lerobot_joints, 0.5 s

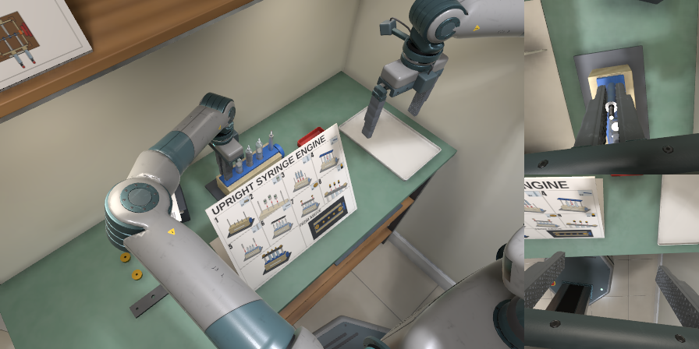R joints 122 44 -92 116 -61 97 -107, 482 -202 366, 0 0 -100, 0 -100 0, 128. L joints 100 23 -110 79 -78 76 -27, 703 137 113, 0 0 -100, 98 19 0, 12. Torso joints 680. Base. Camera 138 333 977, 49 -27 -83, -49 -87 0
{"right_j1.pos": 121.5, "right_j2.pos": 43.6, "right_j3.pos": -92.5, "right_j4.pos": 115.6, "right_j5.pos": -61.1, "right_j6.pos": 97.3, "right_j7.pos": -106.6, "right_grip.pos": 100, "left_j1.pos": 99.5, "left_j2.pos": 22.9, "left_j3.pos": -110.2, "left_j4.pos": 78.6, "left_j5.pos": -78.3, "left_j6.pos": 75.7, "left_j7.pos": -26.6, "left_grip.pos": 10, "t1.pos": 679.8, "forward.pos": 0.0, "left.pos": 0.0, "turn_left.pos": 0.0}

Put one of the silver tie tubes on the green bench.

{"right_j1.pos": 121.5, "right_j2.pos": 43.7, "right_j3.pos": -92.5, "right_j4.pos": 115.7, "right_j5.pos": -61.1, "right_j6.pos": 97.3, "right_j7.pos": -106.6, "right_grip.pos": 100, "left_j1.pos": 105.1, "left_j2.pos": 23.1, "left_j3.pos": -108.8, "left_j4.pos": 78.3, "left_j5.pos": -74.1, "left_j6.pos": 80.5, "left_j7.pos": -27.7, "left_grip.pos": 6, "t1.pos": 680.1, "forward.pos": 0.1, "left.pos": -0.1, "turn_left.pos": 0.0}
